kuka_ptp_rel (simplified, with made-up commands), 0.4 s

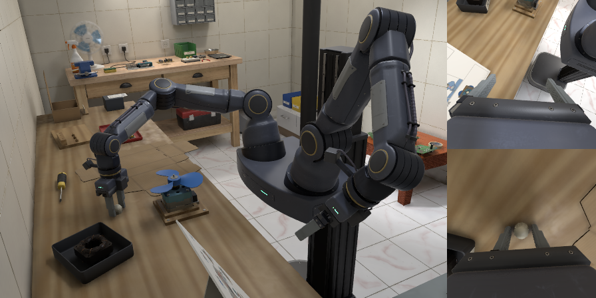R joints 16 72 47 63 -69 75 -99, 612 -135 15, 0 0 -100, -69 -72 0, 44. L joints 91 10 31 103 15 77 -137, 262 431 176, 23 -60 -76, -94 -35 0, 110. Torso joints 501. Base. Camera 713 983 640, -37 -85 -38, -91 42 -5

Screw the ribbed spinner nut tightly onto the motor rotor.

R: PTP_REL {A1 0.29, A2 -0.14, A3 0.12, A4 0.39, A5 0.01, A6 -0.44, A7 0.05}
R: GRIP(0.0)
